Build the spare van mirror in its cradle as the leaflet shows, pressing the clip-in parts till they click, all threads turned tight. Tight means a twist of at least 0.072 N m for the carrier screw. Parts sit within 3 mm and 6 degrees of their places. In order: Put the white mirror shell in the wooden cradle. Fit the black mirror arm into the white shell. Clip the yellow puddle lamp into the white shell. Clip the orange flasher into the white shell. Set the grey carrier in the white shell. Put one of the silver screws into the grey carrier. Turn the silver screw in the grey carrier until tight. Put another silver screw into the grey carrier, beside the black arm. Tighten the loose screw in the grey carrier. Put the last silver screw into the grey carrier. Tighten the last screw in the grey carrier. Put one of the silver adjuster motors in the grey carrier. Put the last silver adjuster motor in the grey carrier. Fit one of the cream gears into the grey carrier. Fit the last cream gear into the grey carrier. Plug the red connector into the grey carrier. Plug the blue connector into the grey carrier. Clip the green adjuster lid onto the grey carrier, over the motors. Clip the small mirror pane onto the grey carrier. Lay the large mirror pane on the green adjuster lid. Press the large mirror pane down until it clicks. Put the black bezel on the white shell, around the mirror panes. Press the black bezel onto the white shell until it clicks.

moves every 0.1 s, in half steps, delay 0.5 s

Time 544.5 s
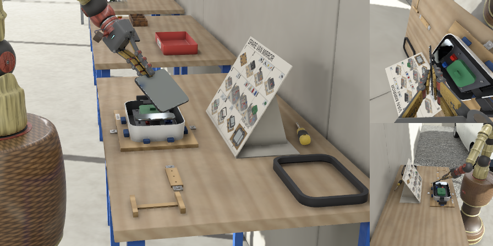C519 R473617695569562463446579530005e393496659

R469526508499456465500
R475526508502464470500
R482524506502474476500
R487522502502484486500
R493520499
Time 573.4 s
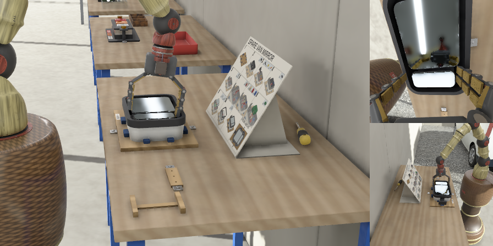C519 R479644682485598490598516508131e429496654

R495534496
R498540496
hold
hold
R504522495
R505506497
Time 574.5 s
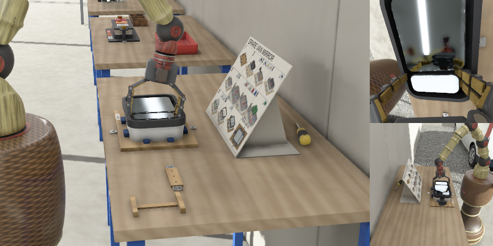C519 R478648681480598491597521508132e434500656

R510458501
R508472499
R504482501
hold
hold
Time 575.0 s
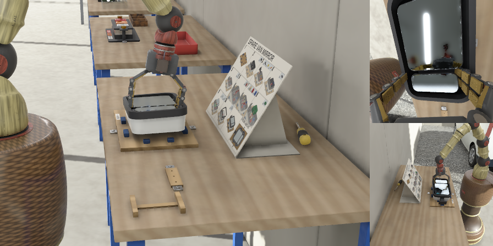C519 R479639682483598490598518509130e427495653

hold
hold
hold
hold
hold
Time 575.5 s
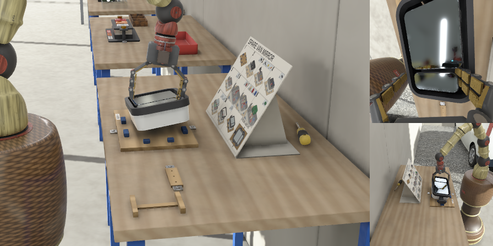C519 R480635682484598490598517509130e426494652

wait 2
R498498499503502500500
R494504498506502502500
R491510498506504505500
R490510499506504505500
R490510499506504505500
R489510498508502507500
R490512497506502508500
R493510499505502507500
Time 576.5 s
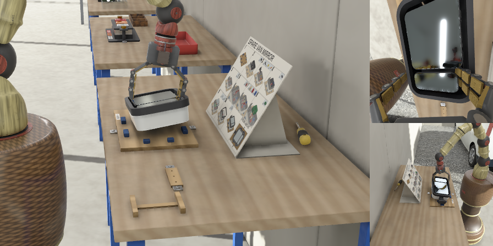C519 R480637682482598492598519508131e427494652

R496508499503500505500
R498506499
R497504500500500503500
R497500500
hold
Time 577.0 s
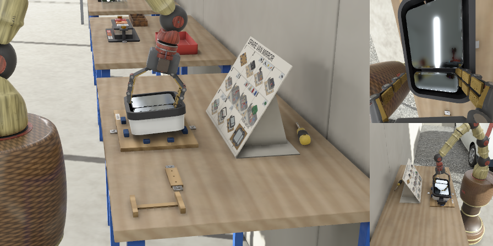C519 R478641682474597499596526507131e432497651

hold
R496496499
R495496496
R494496495
R495496493
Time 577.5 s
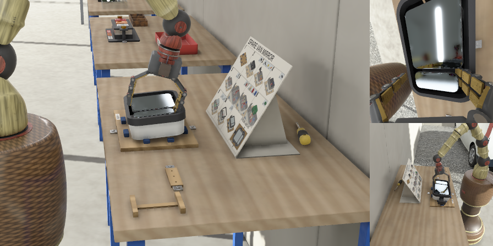C519 R478642682472596501596527507131e433498651

R495496493
hold
hold
hold
R498500496
R498504496498500499500
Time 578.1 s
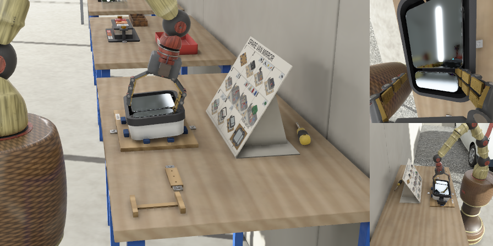C519 R477642681472596501596528507131e433497650

R498506493498498496500
R498504493500496494500
R498504493500496494500
R500504494501496493500
R501504493499496492500
R500504494501496493500
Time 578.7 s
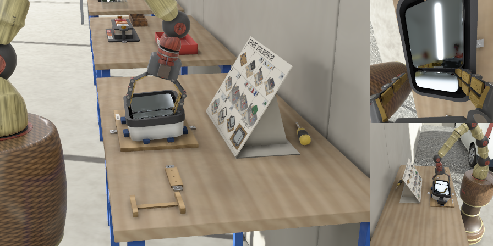C519 R477643681473596501596526508131e433497650

R500502494501498493500
R501502496501498493500
R501500496501498493500
R501498496502498491500
Re500490503
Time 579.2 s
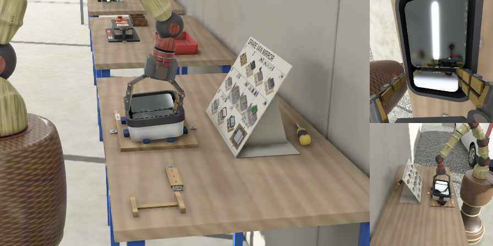C519 R477645680481598500597519513132e430496650

R501496498502500494500
hold
hold
hold
R501496498499500502500
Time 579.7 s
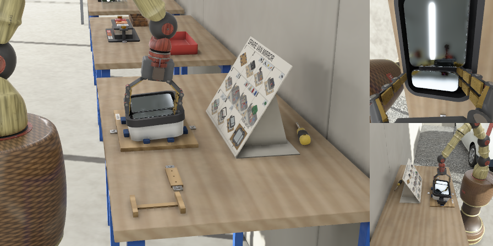C519 R478645679487599501598513514132e428494649

R503498497
R504498498
R506498500
R507494498503500497500
R507490498502500494500
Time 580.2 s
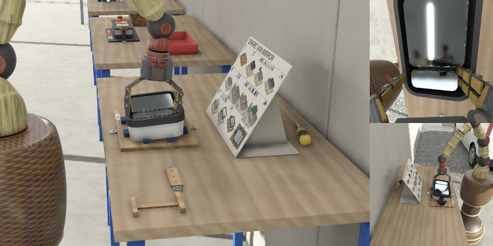C519 R478645679488599501598512514131e428494649

R506488500502500491500
R504488498501500493500
hold
R501496498
hold
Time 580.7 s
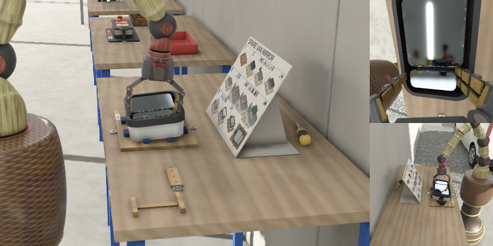C519 R479645679490599502598510514131e428494649

hold
hold
R498484499
R498470499
R502458504499498502500
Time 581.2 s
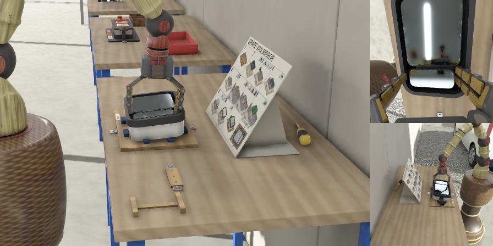C519 R480644679493600502599507514131e426493648

R505456512498498506500
R517464536497498513500
R529476559495496522500
R535482572492494528500
R534490574491494532500
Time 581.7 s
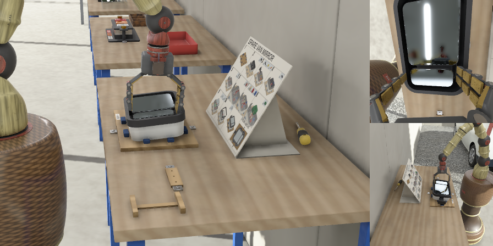C519 R480639680492600502599507514132e423491647

R521512568493498536500
R506536558493500536500
R494554537496500526500
R490554515500500513500
R487542500
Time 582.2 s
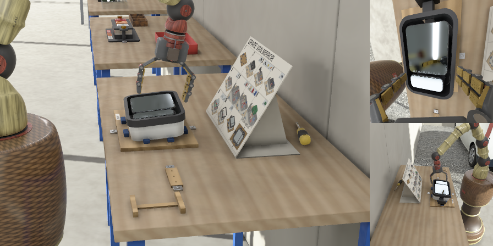C519 R487633694474596496595526517132e434499657

R491528495
R495516496
R497510497501500498500
R500504497
hold
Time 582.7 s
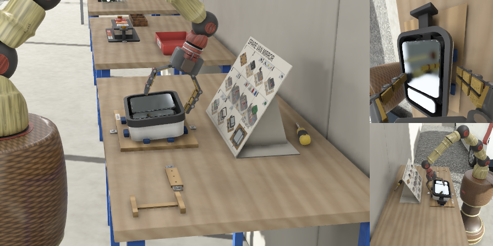C519 R487645703456589492588545516131e448514667

hold
hold
R491498495
R484498494
R484498494
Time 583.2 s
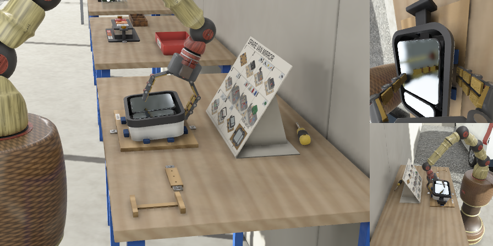C519 R486648703457590493588544516132e449515667

R488496495
R490496497
R490496497
R491496495500500500500
hold
R497498497
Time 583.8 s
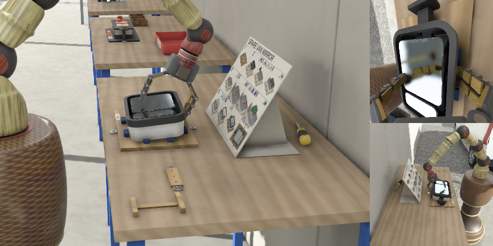C519 R484648702457590493588544516132e447514667

R501498498
R504500498
R506500500
R506500500
R506498500
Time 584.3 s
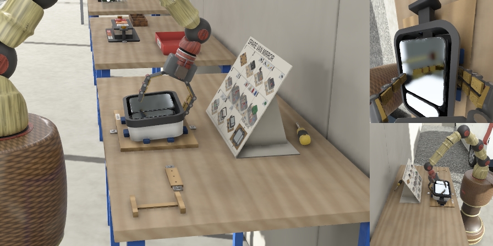C519 R483648702457590493589543516132e447513667

R503498497
hold
hold
hold
R497492500500498500500
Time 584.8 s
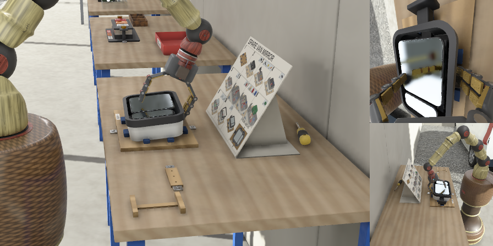C519 R484649703457590492588544516132e448515667

R493490502500494500500
R490490502
R489492498
R490494497
R491496495
R491496495
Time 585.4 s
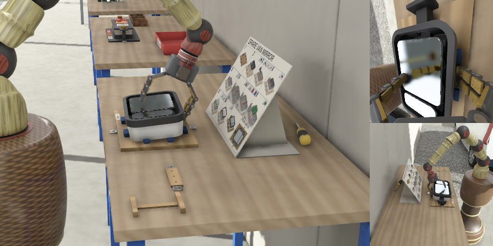C519 R484648703457590492588544517132e447514668

R491496495500498500500
R494498495
R498498496
R501500496
R505500497
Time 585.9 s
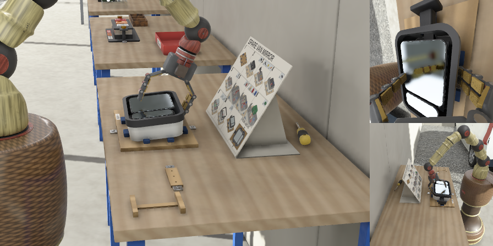C519 R483647703457590492588543518132e446513667

R507502498
R508500499
R506500500
R506498500
hold
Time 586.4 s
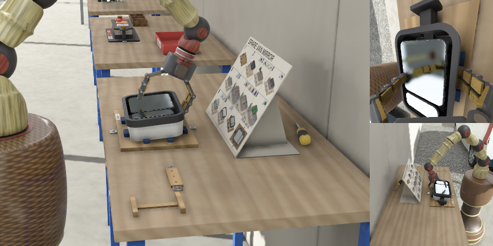C519 R483648703458590491588543519132e446514668

hold
hold
R499492504
R498486514502502501500
R496486526
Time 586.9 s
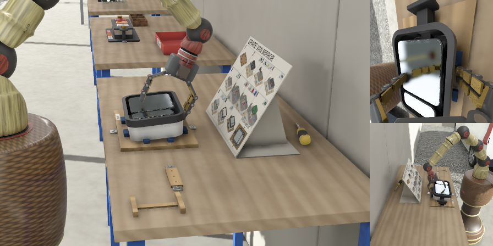C519 R485648704457590491588544519132e448515668

R493490533
R490494539
R489494538
R486496522
R484496507
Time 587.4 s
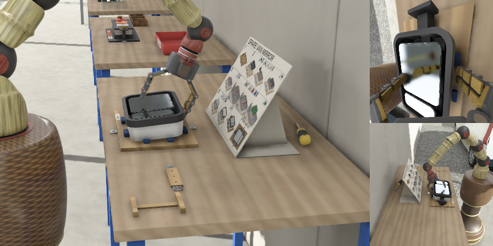C519 R484647706457590492588544518132e447515669

R485496495
R488496495
R491498495
R491500495
R491502495
